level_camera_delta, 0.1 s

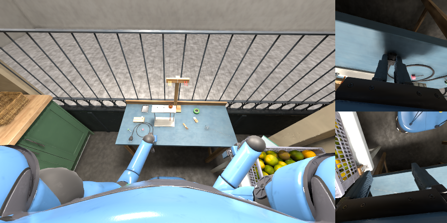R 405 740 182, 0 100 0, -100 0 2, 94. L -131 924 381, -1 89 46, -100 0 -3, 20. Base. Head 1 55. Camera 941, 0 82 58, 100 0 0

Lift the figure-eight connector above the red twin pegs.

R500500500 L500500500500500500480 B500500500
